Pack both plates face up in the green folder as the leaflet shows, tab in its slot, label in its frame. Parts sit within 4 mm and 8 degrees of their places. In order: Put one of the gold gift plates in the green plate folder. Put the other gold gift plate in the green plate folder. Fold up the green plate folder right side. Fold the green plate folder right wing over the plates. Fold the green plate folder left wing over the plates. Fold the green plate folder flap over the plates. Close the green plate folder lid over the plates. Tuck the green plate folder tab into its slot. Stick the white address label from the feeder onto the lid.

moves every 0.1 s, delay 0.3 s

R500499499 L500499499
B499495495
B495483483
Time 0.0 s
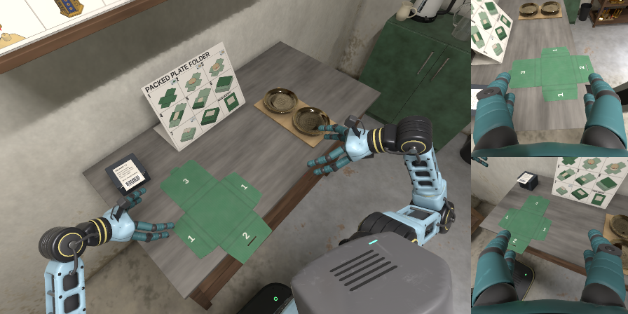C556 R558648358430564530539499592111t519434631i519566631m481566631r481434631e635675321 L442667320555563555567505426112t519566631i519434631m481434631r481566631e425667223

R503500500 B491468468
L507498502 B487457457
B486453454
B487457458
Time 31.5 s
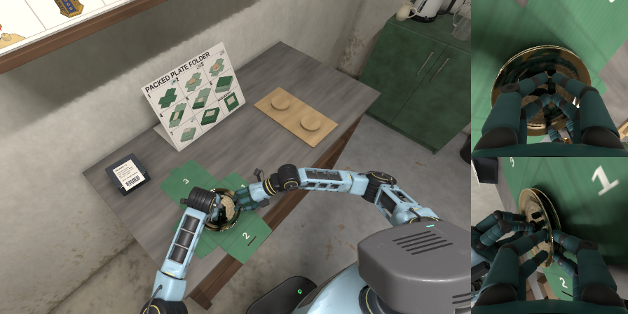C556 R500722350425564486563577511003t518489629i519509631m481509631r481490630e618696353 L477723348506595531514468594005t519511631i519490631m481494629r481511631e454688259

R524492505t500499501i500504501m500504501r500498501 L500500499m500484504
R526486513501500498500t500498501i500506501m500505501 L500494499i500499501
R523485522503500496500t500497502i500506502m500505502 L500486498
R515486537505499493500t500498501i500504501m500504501 L498478496i500501500
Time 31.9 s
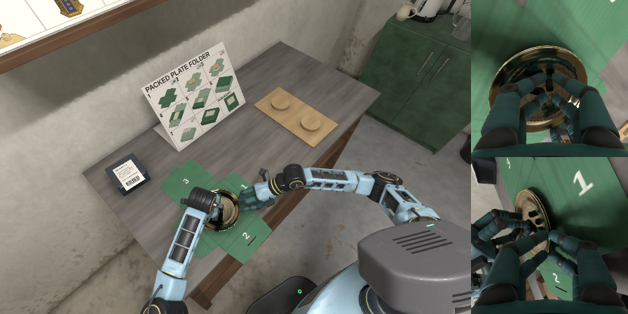C556 R506723351425564486563577511000t518491629i519506629m481507629r481490630e623696352 L477724348505595531514469594007t519511631i519488631m481489632r481511631e454689259

R506490549507499489500r500499500 L495472493502500501500i500502499m500495500
R499492558508499487500t500499500 L488475485504500501500m500509497
R496495560509500486500 L480482474506501502500m500513496
R496500553509500487500 L471492463509501502500m500511497
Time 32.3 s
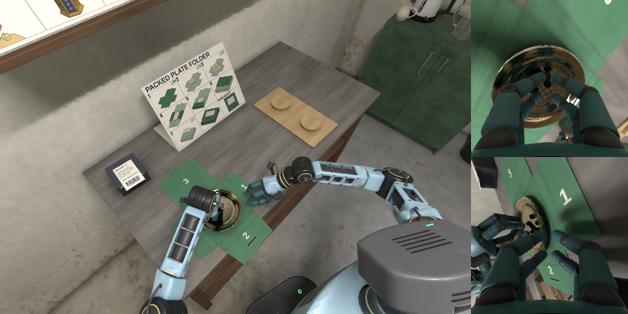C556 R513719357427567488566574513007t518488631i519512631m481511630r481488631e628692354 L477721347505595531514469594008t519511631i519487632m481476635r481511631e453688259

R496507542508500490500 L464498455511501502500
R497516526505501493500 L461503451512501502500m500503499
R498522513 L460504449513501503500
R499523504 L460506449512501503500
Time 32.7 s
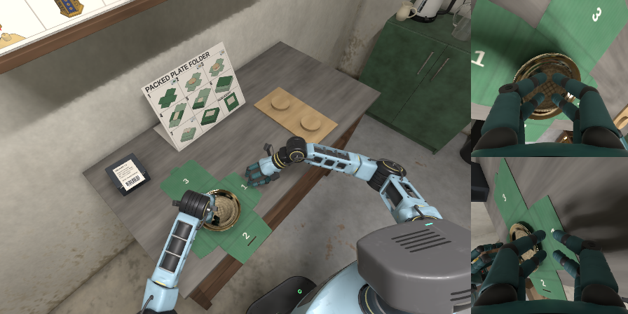C556 R513718375437577493575563520009t518487631i519513631m481513631r481487631e620686358 L471714342504593536515463592007t519511631i519488631m481486632r481511631e449685251

R500521500 L462506450512501503500
R501514499501500500500 L467510458510501502500
L475514468508500502500
L485520481505500501500
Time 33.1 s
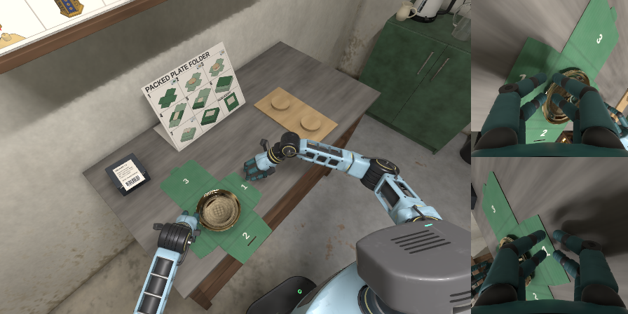C556 R512724382442581496579558522009t518487631i519513631m481513631r481487631e616686359 L458716327502587549516451586007t519511631i519489631m481488631r481511631e446677224

Rm500504502 L493524491
Rm500505503 L498523497
Ri500501501m500506504 L500519499
Rm500508504 L501513499
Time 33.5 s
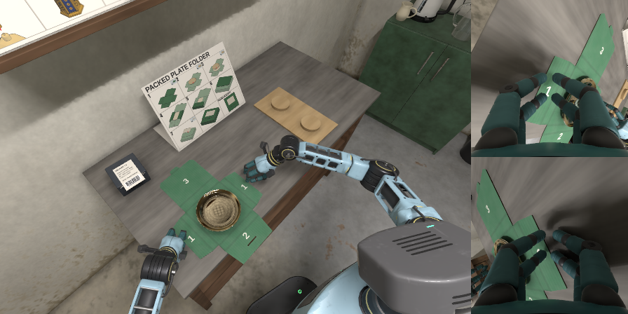C556 R512726382442581496579557522009t518487631i519512631m481509629r481487631e616687358 L449720316500582557518443581007t519511631i519489631m481488631r481511631e448660209

Ri500502501m500509504
Rm500510504
Rm500511504 Lm500496502
hold
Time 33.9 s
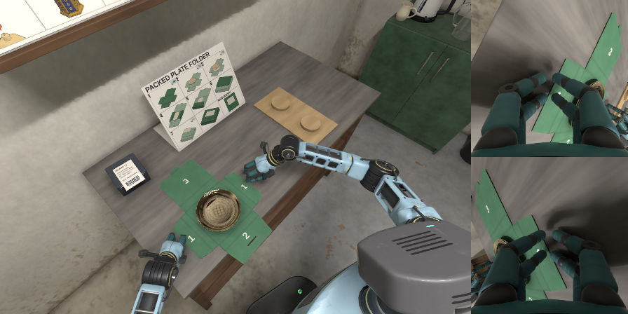C556 R512727382442581496579557522009t518487631i519512631m481508629r481487631e616687358 L448726315501581558518443580007t519511631i519489631m481489631r481511631e448662209

Rm500512504 Lm500494502
Ri500499500m500506503r500501500 L501500501m500493503
R498501497t500504499i500494498m500498500r500506498 L503499503m500492503
R496500495t500507497i500489496m500492497r500511496 L505498506m500492504
R493499492t500507497i500489495m500492496r500511495 L507498508m500491503
R493497492t500499501i500503501m500505502r500497501 L508498508m500491503
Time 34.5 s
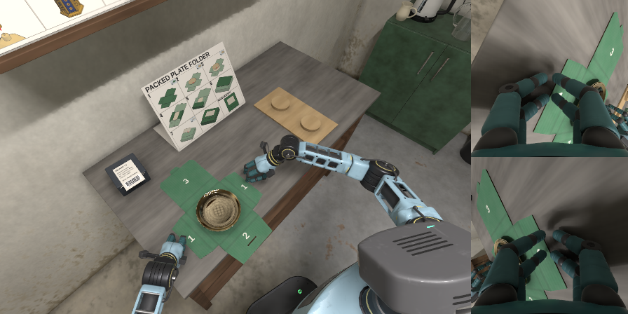C556 R512726382442581496579557522009t518487631i519512631m481509630r481488631e616687358 L448727315500581558518443580006t519511631i519489631m481493629r481511631e448662209

R495498492t500497502r500496502 L508499507m500491503
R496499493 L507500505m500493503
R497499494m500502501 L507500504
R497498495 L507499504
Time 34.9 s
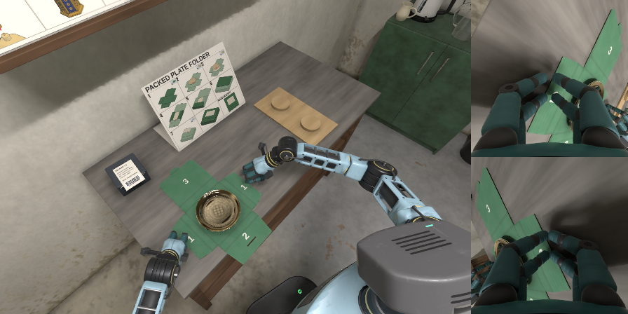C556 R510726381442581497579557522000t518491630i519507629m481509630r481492629e615687358 L450726317500582558518443580006t519511631i519489631m481488631r481511631e447664210

R497496495500500500500 L506497503m500497502
R497493495500500499500 L506495504499499500500m500499502
R496490494501501494500m500496500 L506491505494499500500m500501501
R495487494502502489500m500493499 L507488506489498501500m500503500
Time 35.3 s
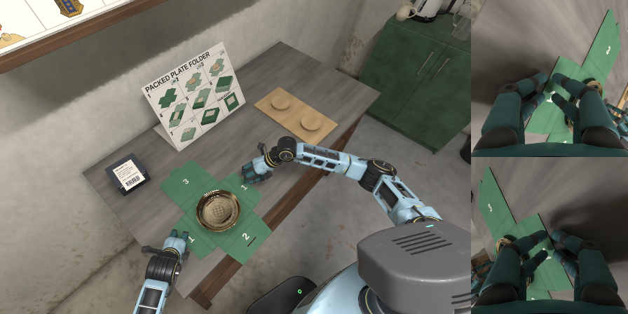C556 R510725380442582497579557522005t518489631i519510630m481513631r481490631e614687358 L450725318500582558518443580006t519511631i519489631m481485632r481511631e447665211

R494484494503502483500m500490498 L506485507483498502500m500507499
R493482493504503480500m500487496 L506482508480497502500m500511497
R492481492504503478500m500485495 L507480509478497503500m500514496
R491481491505503478500m500484495 L509479511478497503500m500516495
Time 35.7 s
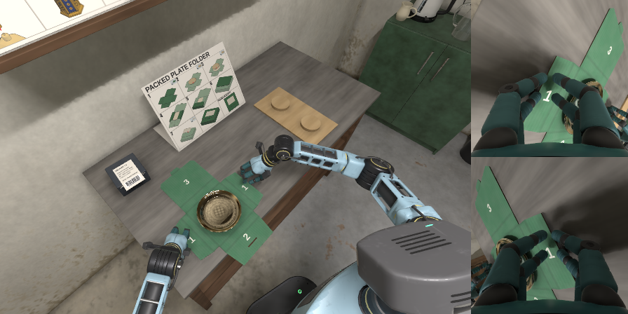C556 R509723379449586499583550523005t518489631i519511631m481520634r481489631e611685359 L451723319499586551518450584006t519511631i519489631m481478635r481511631e447668213

R489479489504503481500m500483494 L512478513480498503500m500517495
R490479489504502484500m500498499 L512478513484498502500m500506497
R492483491m500504501 L510482510489499502500m500499500
Rm500506502 Lm500496501
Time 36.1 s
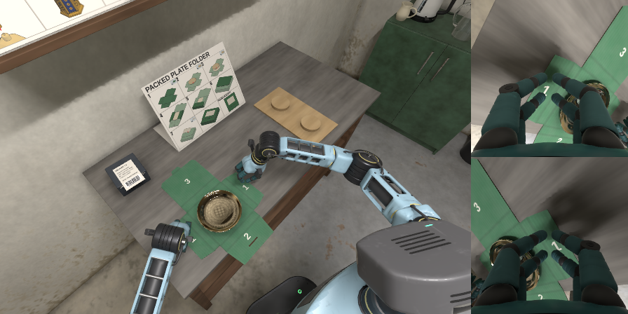C556 R506717377470595504593529522005t518489631i519511631m481508630r481489631e599678361 L453717321495595531517471594006t519511631i519489631m481489632r481511631e446678227

R499495497
hold
hold
hold
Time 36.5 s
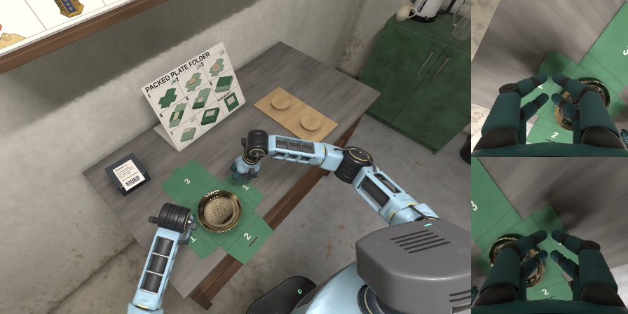C556 R504713375480598506596518522005t518489631i519511631m481509630r481489631e590672359 L455713324493598519516482597006t519511631i519489631m481490631r481511631e446680241

hold
hold
R502500500 L502499500
L503499500
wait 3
R508504504498500507500 L498504494508501499500
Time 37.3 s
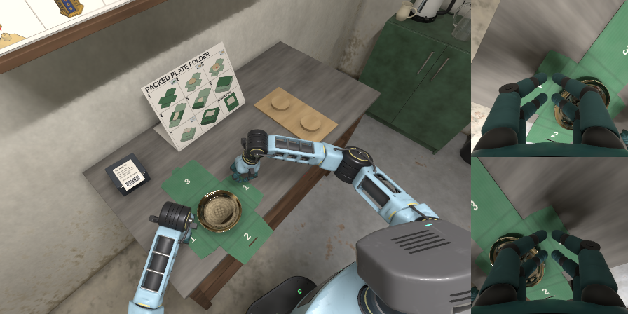C556 R504713375480598506596518522005t518489631i519511631m481510631r481489631e589672359 L456712324493598519516483597006t519511631i519489631m481489631r481511631e446680242

R515509509497499514500 L494509487515501498500
R521513512496498519500 L491513482520502497500
R523515513496498522500 L491515480522503497500
R521517512495498523500 L491516481523503497500
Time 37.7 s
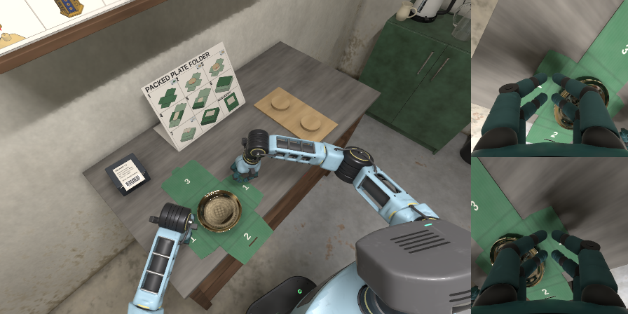C556 R504713375478597506595521521005t518489631i519511631m481511631r481489631e590672360 L455713323493597522516479596006t519511631i519489631m481489631r481511631e446680241

R519519512495498523500 L491518483523503497500
R516520510495498521500 L492519486522502498500
R513520509496498518500 L494519488519502498500
R508518505497499513500 L497517492514502498500
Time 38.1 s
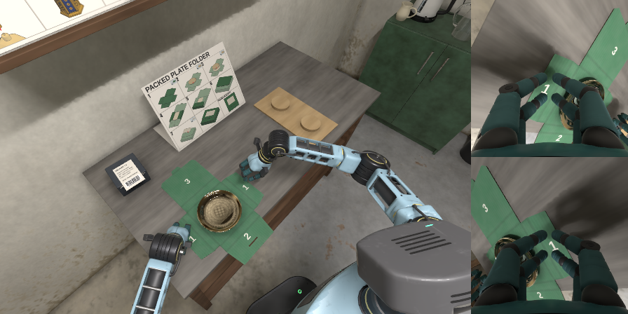C556 R510718379456590501587543522005t518489631i519511631m481511631r481489631e606680361 L452718318497590544518457589006t519511631i519489631m481489631r481511631e446674220

R504516502 L499515496
R500511498 L502511500
R497507495 L504507503502500500500
R494503494500500501500 L505503506
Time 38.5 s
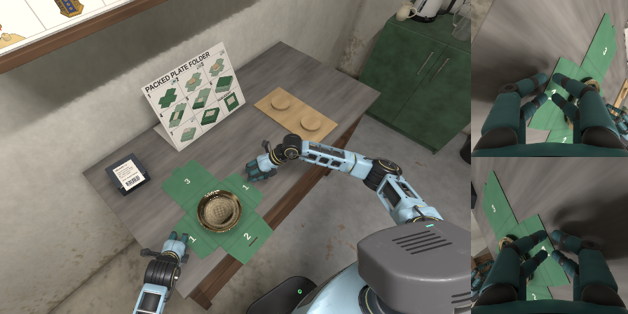C556 R513724381440580496577559522005t518489631i519511631m481511631r481489631e618686358 L450724315501580560518441578006t519511631i519489631m481489631r481511631e448660209

R493501495 L505501508
R492501496 L504500509
R491501496m500501501 L504501510
L504502509
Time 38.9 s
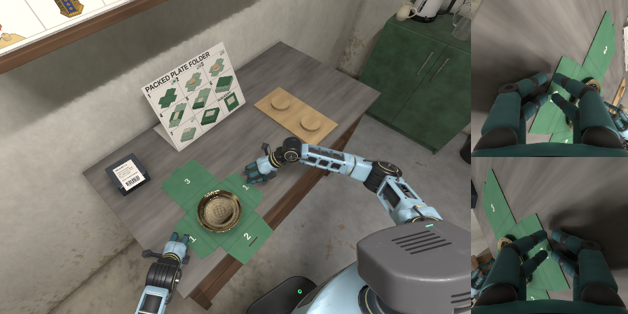C556 R512726380438579496576561521005t518489631i519511631m481510631r481489631e619688357 L451726316501578562518439577006t519511631i519489631m481490631r481511631e448661209

hold
Rm500496500
R494504497m500495500 Lm500505500
Rm500494500 Lm500506500
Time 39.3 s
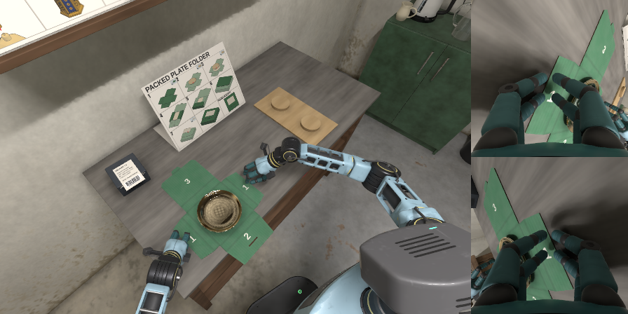C556 R511725380439579496576561522005t518489631i519511631m481515631r481489631e617688358 L451725318501579562519439577006t519511631i519489631m481485631r481511631e448664210

Rm500493500 Lm500507500
Rm500492499 Lm500508500
R495503497m500491499 L503502506m500509500
R494502497m500490499 L503501506
R494500497m500489498 L503499506m500510499
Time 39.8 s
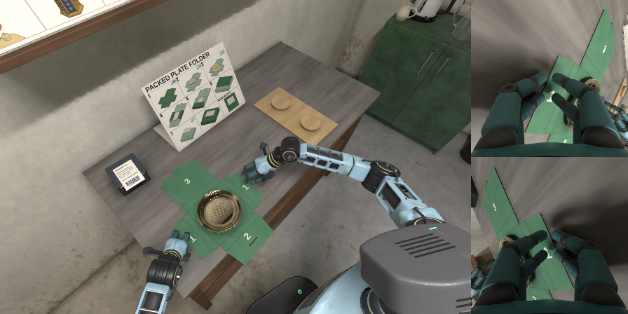C556 R511725380439579496577560522005t518489631i519511631m481515632r481489631e616687358 L451725318501579561520440577006t519511631i519489631m481485631r481511631e448664210

R494498497 L503498506m500512498
R495497497500501500500m500487497 L503497506500499499500m500513498
R495495496500501498500m500485496 L504495506498498500500m500515497
R495493495500501496500m500483495 L504493506496498500500m500516496
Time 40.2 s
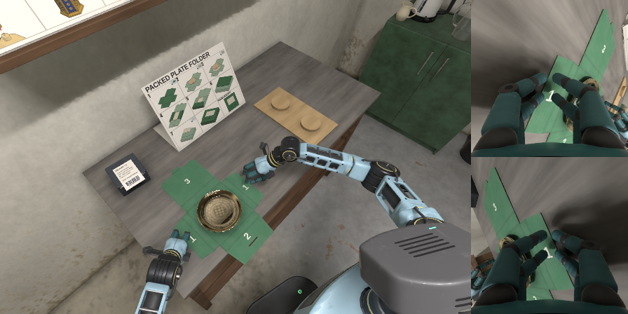C556 R511724380439579496577560522005t518489631i519511631m481516633r481489631e616687358 L451724318501579561520440577006t519511631i519489631m481484633r481511631e448664210

R495492495501501494500m500482494 L505492505494498500500m500518494
R496493495m500480492 L504493504m500520493
R497495495500501497500m500478491 Lm500522492
Rm500477490 Lm500522491
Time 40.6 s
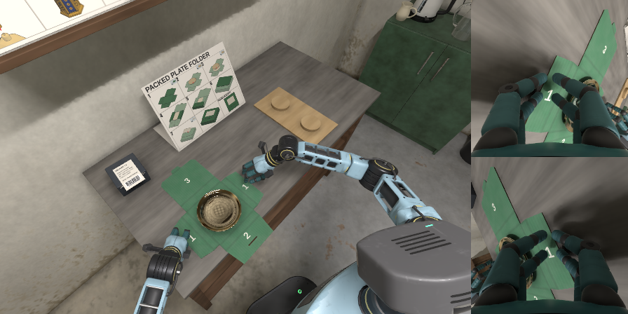C556 R510723380442582497579557523005t518489631i519511631m481519634r481489631e615686358 L451723319500581558519443580006t519511631i519489631m481481635r481511631e447666211

Rm500476490 Lm500523490
Rm500476490 L504499503501499499500m500523489
Rm500476489 Lm500523489
Rm500476489 Lm500522489
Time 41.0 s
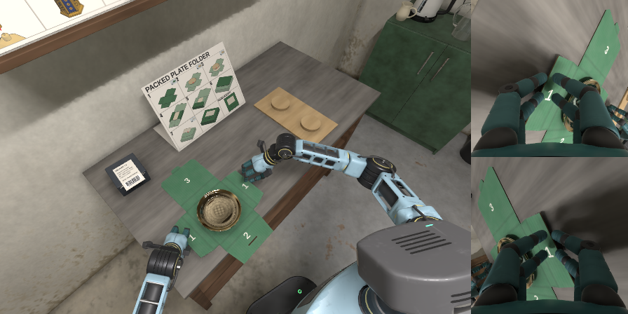C556 R510722380446584498582553523005t518489631i519511631m481517633r481489631e613684359 L451722319499584555519446582006t519511631i519489631m481483634r481511631e447668213

Rm500475488 Lm500521490
hold
R496501495m500475488 Lm500520491
hold
